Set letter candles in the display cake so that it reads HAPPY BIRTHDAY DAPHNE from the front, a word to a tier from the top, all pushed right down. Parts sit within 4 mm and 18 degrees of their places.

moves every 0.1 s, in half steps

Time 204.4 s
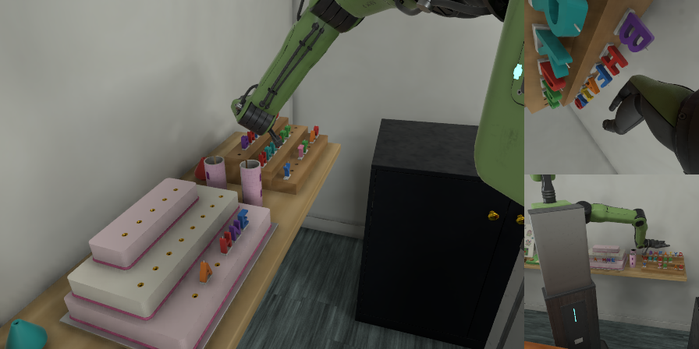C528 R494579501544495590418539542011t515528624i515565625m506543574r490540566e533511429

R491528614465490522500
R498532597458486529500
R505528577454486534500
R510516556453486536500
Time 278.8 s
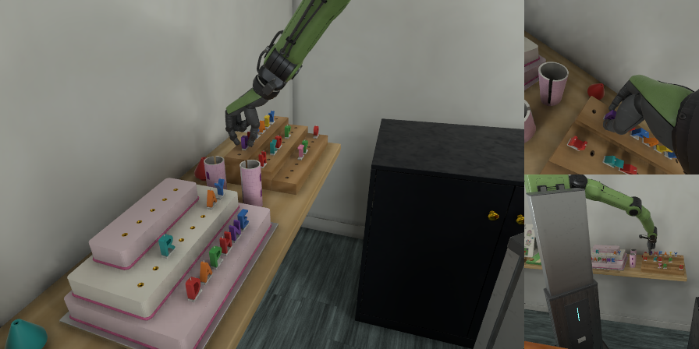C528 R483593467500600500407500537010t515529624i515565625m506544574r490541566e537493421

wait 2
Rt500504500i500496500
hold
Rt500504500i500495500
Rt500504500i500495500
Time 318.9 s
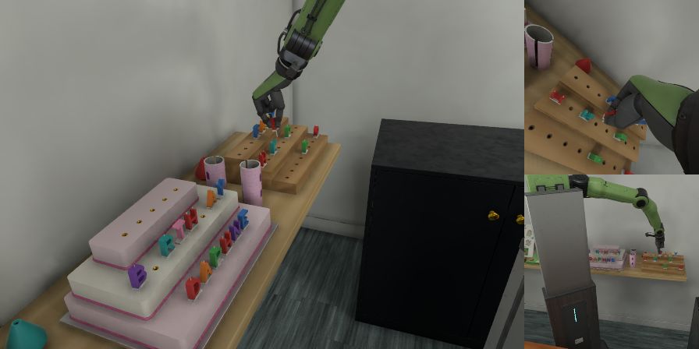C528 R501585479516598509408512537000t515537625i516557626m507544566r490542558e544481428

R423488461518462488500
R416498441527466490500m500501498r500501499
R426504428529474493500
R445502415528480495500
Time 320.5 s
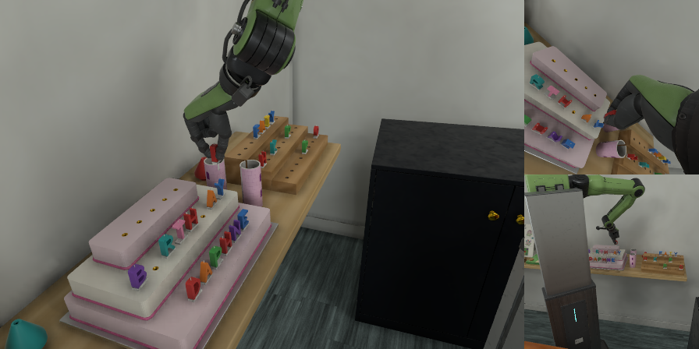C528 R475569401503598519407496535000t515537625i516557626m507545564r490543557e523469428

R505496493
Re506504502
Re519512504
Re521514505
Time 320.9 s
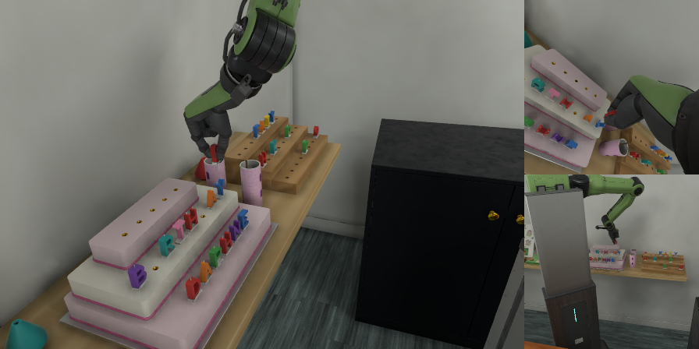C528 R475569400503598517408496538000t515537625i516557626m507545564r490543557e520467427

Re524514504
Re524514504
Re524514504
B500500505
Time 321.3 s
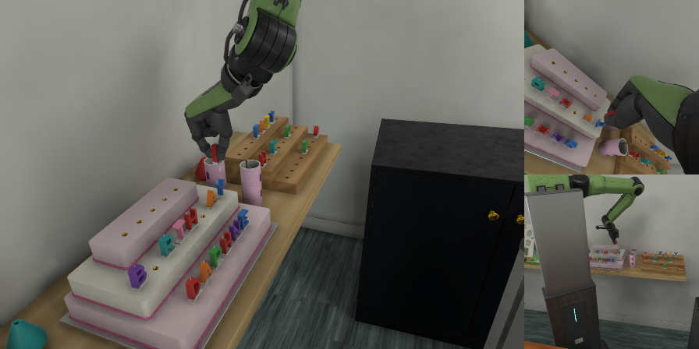C528 R476569400503598517408496538000t515537625i516557626m507545564r490543557e520467427

B500500519
B500500534
R498498496 B500500538
B500500529
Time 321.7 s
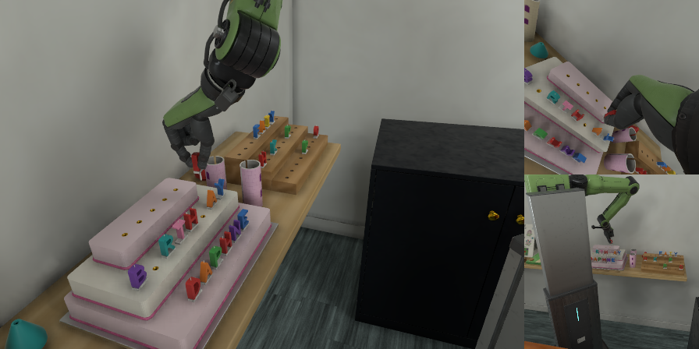C528 R468568390501599517404496529000t515537625i516557626m507545564r490543557e510467422

R500500500
hold
hold
R502500501
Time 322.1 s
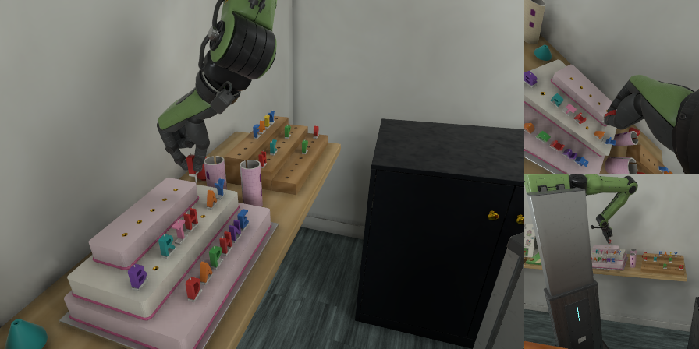C528 R467568389501598517404496528000t515537625i516557626m507545564r490543557e507466420

hold
hold
hold
hold
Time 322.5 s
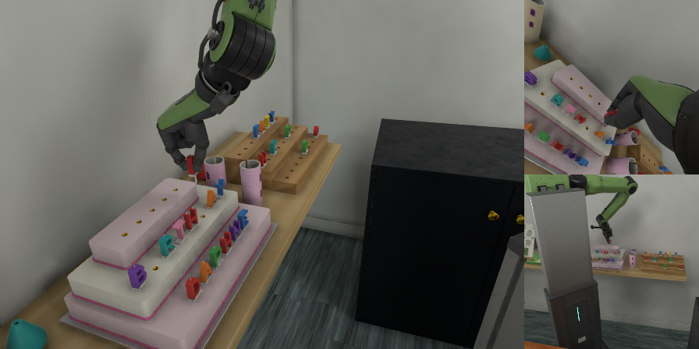C528 R467569389501598517404496528000t515537625i516557626m507545564r490543557e507467420

R500504503e534522511
R499510504e571550520
R499516504500504503500
R500526500503508502500
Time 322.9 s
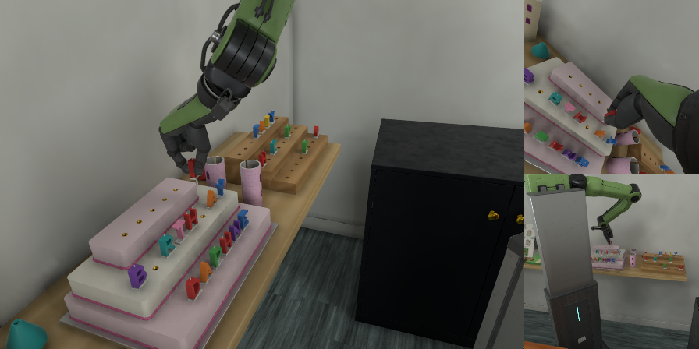C528 R467571390501598518404495529000t515537625i516557626m507545564r490543557e521477424

R501544496501512498500
R497554493498514496500
R495550497496510495500
R496540499
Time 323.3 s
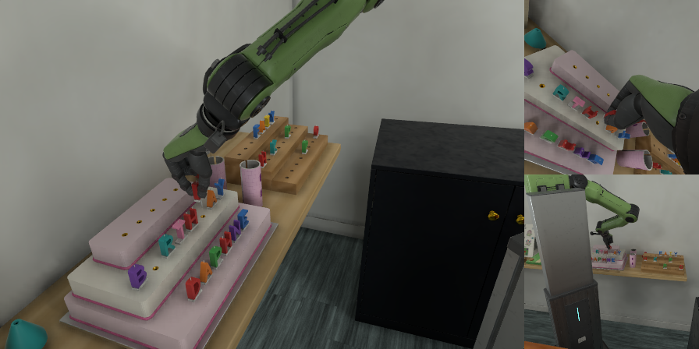C528 R467582389505598517407498538000t515537625i516557626m507545564r490543557e539502416

R496530502497502498500
R499524502498500499500
R499520502498500499500
R499520502498500499500
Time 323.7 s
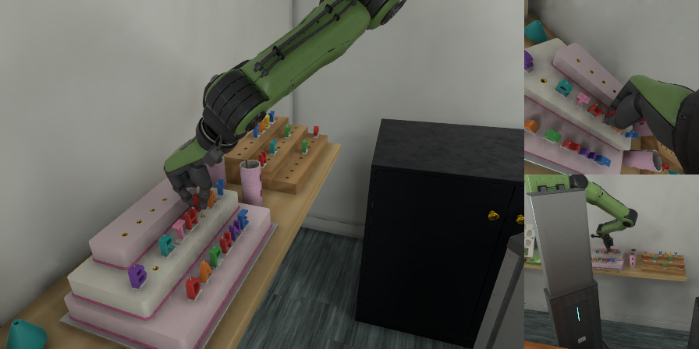C528 R467587389506599515408500538000t515537625i516557626m507545564r490543557e542508413

R500520500498498499500
R500520500498498499500
R500512500
hold
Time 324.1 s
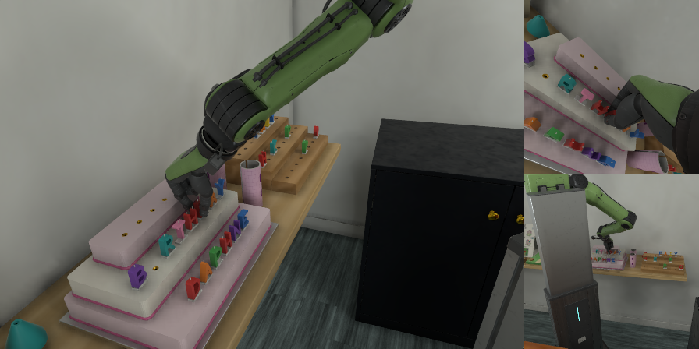C528 R467591389507599514407502537000t515537625i516557626m507545564r490543557e543511411

hold
Rt501504499i501496499
R499498502t500499500i500499500
Rt500498500i500501500
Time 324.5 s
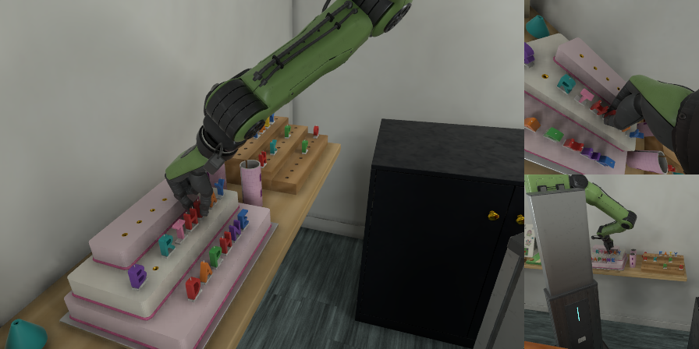C528 R467591390507599514407501537001t515535625i516558626m507545564r490543557e543511411

R500498500t500498500i500503500
R501496498t500497500i499504500
R501492498t500494500i499507500m500500502r500499502
R500474500503500502500m500498504r500499505
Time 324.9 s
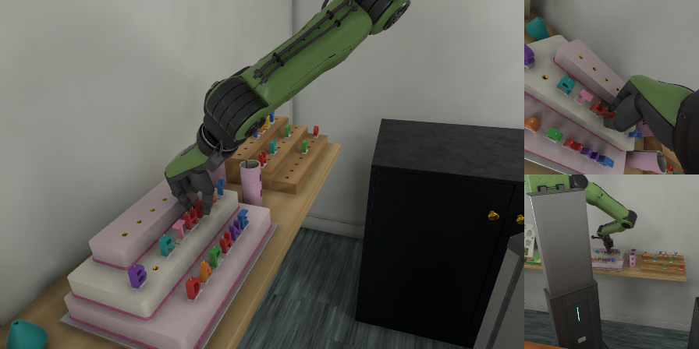C528 R467590390507599514407501537008t515530625i515563626m507544565r490542559e543510411

R500456507505498503500i500503499m500498505r500499505
R503452541514496500500m500498504r500499505
R504460581525494496500m500499503r500499504
R505482608532496493500
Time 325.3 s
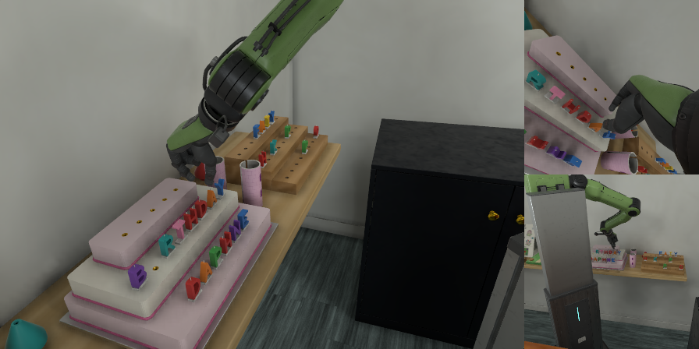C528 R467580402506596528406496534010t515528625i515565625m507542571r490540565e535494420

R506502624532498489500m499500502
R509512633531500487500
R510514632528502488500m500501502
R515514632522500489500
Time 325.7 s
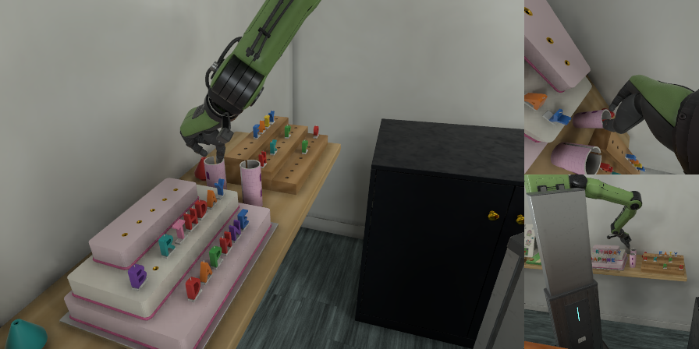C528 R469583432515586548406498533010t515528625i515565625m506542572r490540566e530486423

R518514632515498489500
R522512633507494490500m500501501
R526510633498488489500
R531500634491484489500
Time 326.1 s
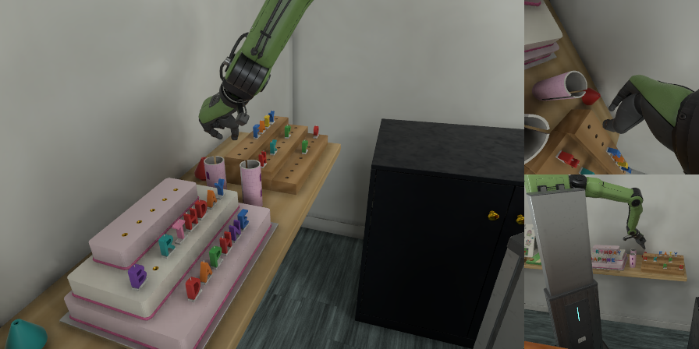C528 R474585458518583552404503528011t515528625i515565625m507543573r490540566e529482424

R538490631485484490500
R540476621482486495500
R546466605478490500500
R546456591479494505500
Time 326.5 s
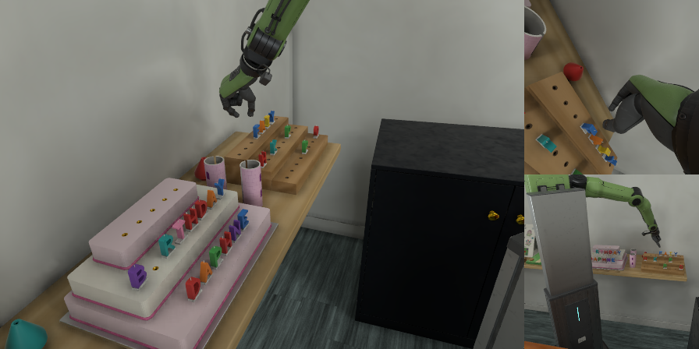C528 R482581484518589542402511517011t515528625i515565625m507543574r490540566e530481425

R548450578484498509500
R551446567488500511500
R550442557491502513500
R545450541495502511500
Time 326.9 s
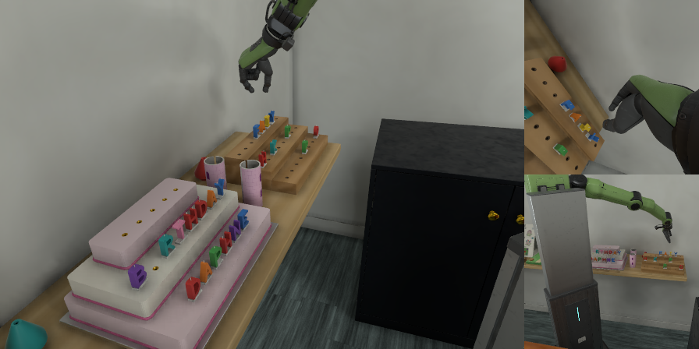C528 R494568501509594532401504516011t515528625i515565625m507543574r490540566e532486423

R535460527497502508500
R520478514499502504500
hold
hold
hold
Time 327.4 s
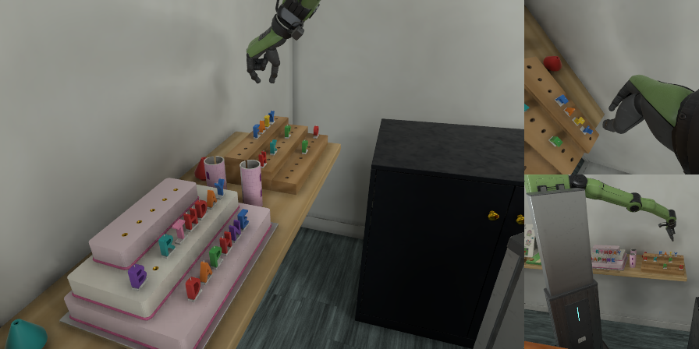C528 R497564503507595531401502517011t515528625i515565625m507543574r490540566e532488422

hold
R500498500
hold
R498498499
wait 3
R500502500
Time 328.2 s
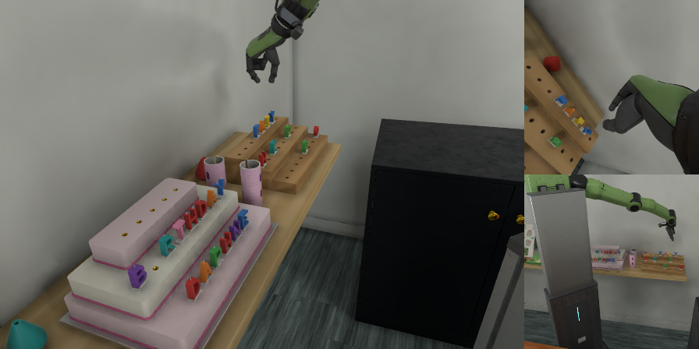C528 R497564503507595531401502517011t515528625i515565625m507543574r490540566e532488423

R500516500e500518500
R500534500e500536500
R500546500e500546500
R499552502e501548498
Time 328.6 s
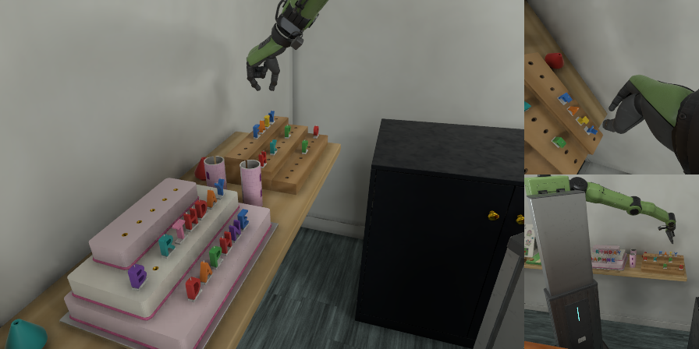C528 R497570503507595531401502517011t515528625i515565625m507543574r490540566e532494423

R500554500e501548498
R500550500e501548498
R500542500e500544500
R500532500e497540500
